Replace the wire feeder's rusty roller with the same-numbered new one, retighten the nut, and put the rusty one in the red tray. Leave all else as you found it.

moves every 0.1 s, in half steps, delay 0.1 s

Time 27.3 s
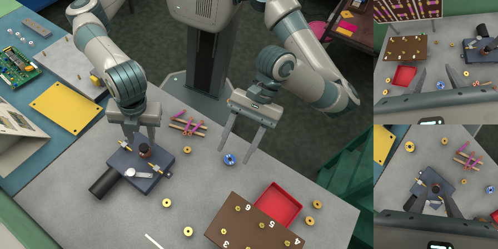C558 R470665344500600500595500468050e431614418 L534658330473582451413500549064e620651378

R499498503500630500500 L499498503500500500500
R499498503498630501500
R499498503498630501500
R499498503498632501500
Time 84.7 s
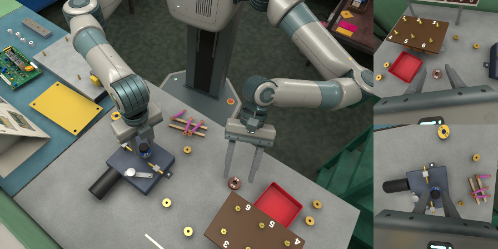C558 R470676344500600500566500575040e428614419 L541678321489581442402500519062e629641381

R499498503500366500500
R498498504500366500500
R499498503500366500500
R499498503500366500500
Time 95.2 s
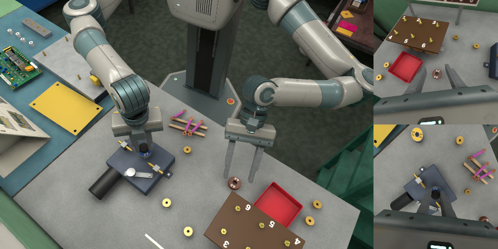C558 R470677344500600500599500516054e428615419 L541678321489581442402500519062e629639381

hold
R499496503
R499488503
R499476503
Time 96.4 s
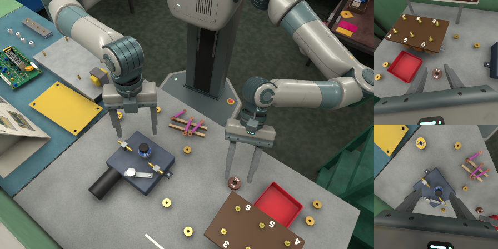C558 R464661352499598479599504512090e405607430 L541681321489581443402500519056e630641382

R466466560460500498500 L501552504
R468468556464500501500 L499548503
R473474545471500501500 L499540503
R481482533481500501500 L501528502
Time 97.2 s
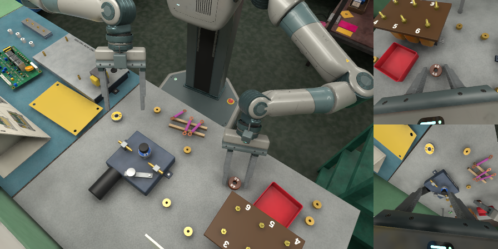C558 R457653365498586450599508510090e387607444 L541693321489581443402500518056e630645384

L499496503500500500460
L499496503500500500460
L499496503499500498490
L499496503499500498490
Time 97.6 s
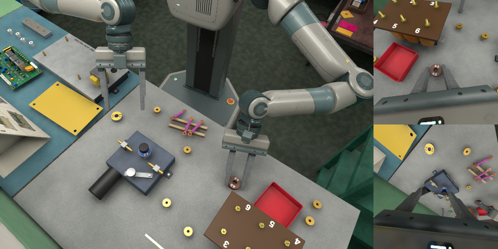C558 R457653365498587450599508510090e387607444 L541693321489581443402500519040e630645384

L498496504500500500490
hold
hold
hold
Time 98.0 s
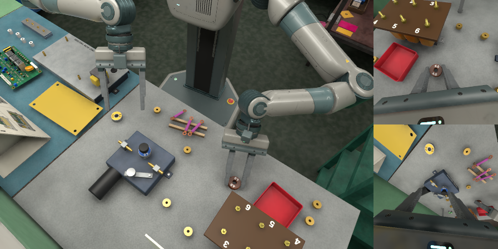C558 R457653365498587450599508510090e387607444 L541693322489581443402500518040e630645384

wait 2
L500484500e497508495
L500470500e497502492
L503444501
L510426498499498498500
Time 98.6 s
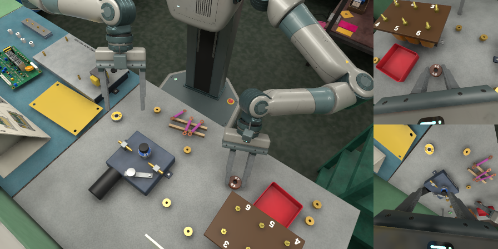C558 R457654365498587450599508510090e387608444 L542689321489581443402500519040e630645383

L532424483498494501500
L556438469500490500500
L583460455500484500500
L598476444500480500500
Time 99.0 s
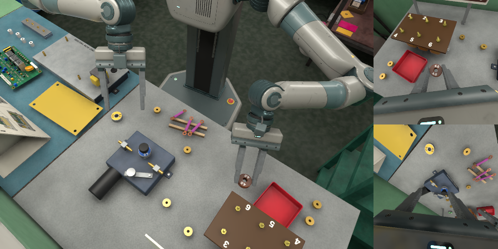C558 R457653365498587450599508510090e387608444 L552677315493581442401500512040e634639384

R499498503 L603492441497478499500
L597500443497480499500
L577506456499484498500
L554504470499490498500
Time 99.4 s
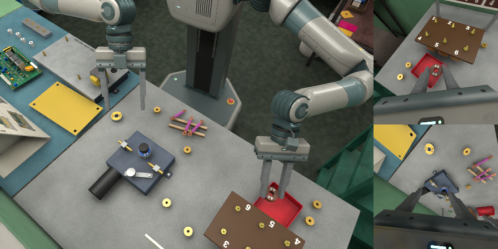C558 R457653365498587450599508510090e387608444 L567678306499581442400500501040e640636388

L529502485
hold
hold
hold
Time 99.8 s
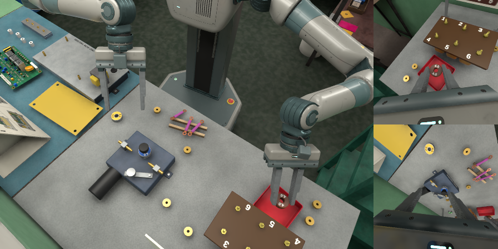C558 R457653365498587450599508510090e387608444 L571678304501581441400500499040e641636389

L502508499500498500500
L504520495
L504540492e497508499
L504552492
L502552496
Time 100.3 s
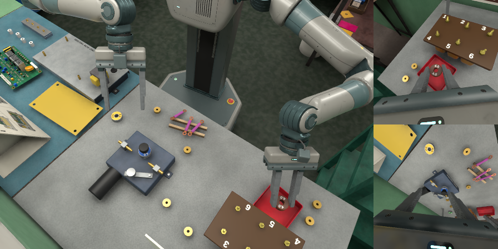C558 R457653365498587450599508510090e387608444 L572683302501581442400500498040e641637390

L500544500
L499528503
L499516503500500500518
hold
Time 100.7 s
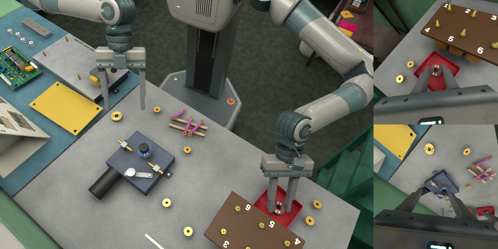C558 R457653365498587450599508510090e387608444 L572691302501581441400500498043e641639390

hold
hold
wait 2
L499486503
L499472503
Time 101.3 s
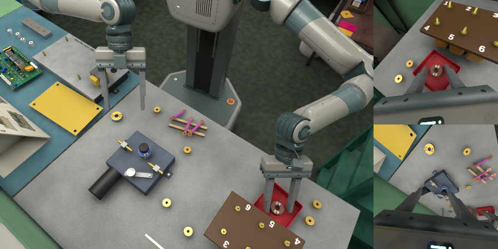C558 R457653365498587450599508510090e387608444 L572692302501581442400500498058e641639390

L499446503
L499426506500500500532
L499408513
L499402523
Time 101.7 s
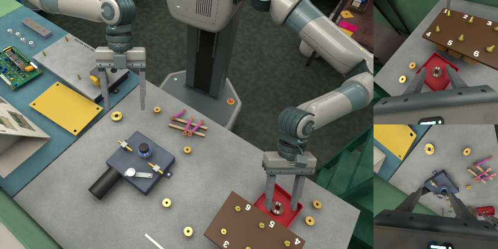C558 R457653365498587450599508510090e387608444 L572683302501581442400500498090e641636390

L499406534
L500418542
L498438540
L497460531
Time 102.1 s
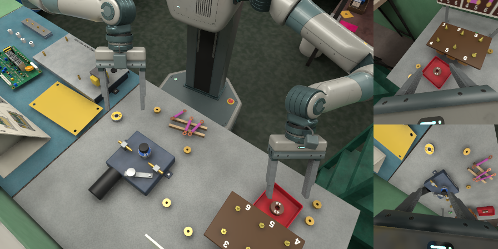C558 R457653365498587450599508510090e387608444 L572666309501581441400500498090e643631390

L500478517
L498490508
hold
hold
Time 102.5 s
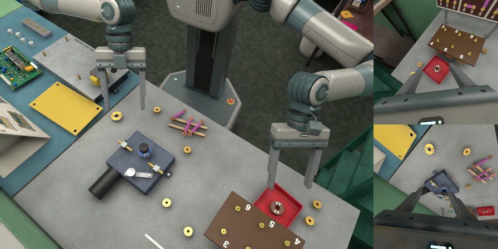C558 R457653365498587450599508510090e387608444 L572663310501581441400500498090e643631390

hold
hold
hold
hold
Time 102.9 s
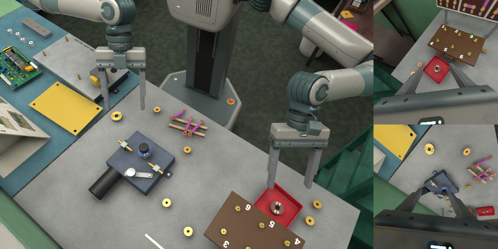C558 R457653365498587450599508510090e387608444 L572663310501581442400500498090e643631390

hold
hold
hold
hold
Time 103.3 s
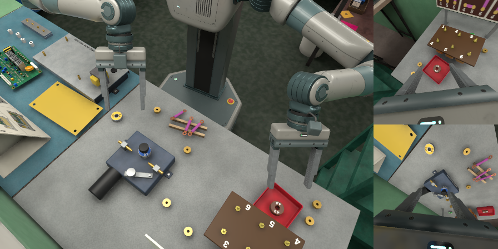C558 R457653365498587450599508510090e387608444 L572663310501581442400500498090e643631390

done
